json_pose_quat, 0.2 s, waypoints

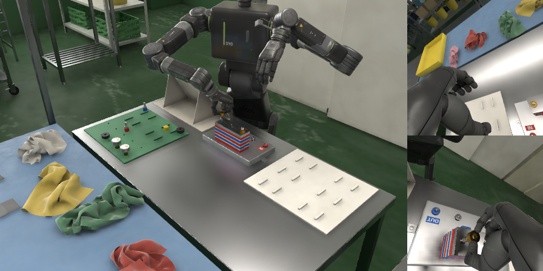R 343 42 152, 0 0 -100, -72 69 0, 8, tips 18 30 106, 18 62 108, 7 45 62, -10 42 56, -22 41 51. L 399 239 387, 0 0 -100, -98 18 0, 67, tips 15 -5 125, 21 -88 126, 4 -88 125, -12 -88 122, -27 -87 110. Base. Camera 1729 618 968, -77 -37 -52, -43 90 -2
{"right": {"position": [0.343, 0.042, 0.152], "rotation": [0.001, 0.391, -0.920, 0.000], "gripper": 0.008, "thumb": [0.018, 0.030, 0.106], "index": [0.018, 0.062, 0.108], "middle": [0.007, 0.045, 0.062], "ring": [-0.010, 0.042, 0.056], "little": [-0.022, 0.041, 0.051]}, "left": {"position": [0.399, 0.239, 0.387], "rotation": [0.002, 0.641, -0.767, 0.000], "gripper": 0.067, "thumb": [0.015, -0.005, 0.125], "index": [0.021, -0.088, 0.126], "middle": [0.004, -0.088, 0.125], "ring": [-0.012, -0.088, 0.122], "little": [-0.027, -0.087, 0.110]}, "base": [0.000, 0.000, 0.000]}

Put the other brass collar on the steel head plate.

{"right": {"position": [0.342, 0.040, 0.152], "rotation": [0.000, 0.391, -0.920, -0.001], "gripper": 0.000, "thumb": [0.018, 0.037, 0.103], "index": [0.019, 0.054, 0.104], "ring": [-0.011, 0.042, 0.056], "little": [-0.021, 0.041, 0.051]}, "left": {"thumb": [0.015, -0.006, 0.125], "little": [-0.028, -0.090, 0.110]}}
